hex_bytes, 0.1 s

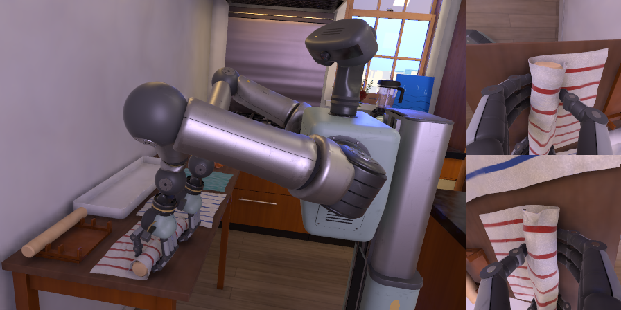R -134 515 943, -29 95 7, 93 30 -23, 42, tips 0 -32 145, 23 28 147, 0 28 147, -23 28 147. L -176 514 782, -21 98 6, -95 -22 24, 42, tips 0 33 145, 23 -26 147, 0 -26 147, -23 -27 147. Base. Camera 545, 2 27 96, 100 -8 0

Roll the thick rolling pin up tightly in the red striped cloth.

8067F48087A18047FBC908008008008008008008008008008008008007FE8088048577FA804C88800800800800800800800800800800800800800800800
